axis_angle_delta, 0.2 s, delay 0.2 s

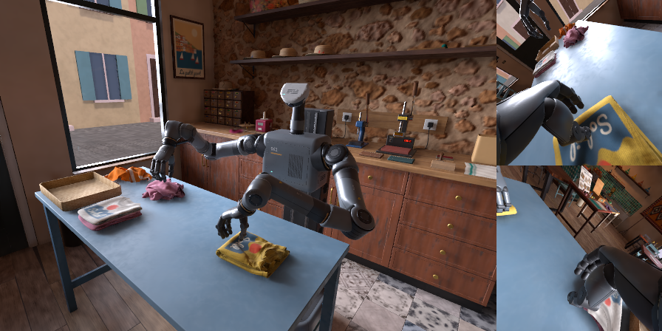R 505 -378 176, 1 1 -100, 94 34 1, 36, tips 17 20 123, 26 73 125, 6 73 125, -15 73 121. L 501 17 48, -1 0 -100, -8 100 0, 38, tips 17 -19 123, 26 -74 124, 6 -74 125, -15 -74 121. Base. Camera 1111 549 562, -75 -59 -30, -62 78 2

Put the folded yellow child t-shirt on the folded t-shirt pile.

right position: 0.0 0.0 0.0; thumb: 0.0 0.0 0.0; index: 0.0 0.0 -0.1; middle: 0.0 -0.1 0.0; ring: 0.0 0.0 0.0
left position: 0.0 0.1 -3.0; gripper: 3.8; thumb: 0.0 0.0 0.0; index: 0.0 0.0 0.0; middle: 0.0 -0.1 0.0; ring: 0.0 0.0 0.0
base: 0.0 0.0 0.0
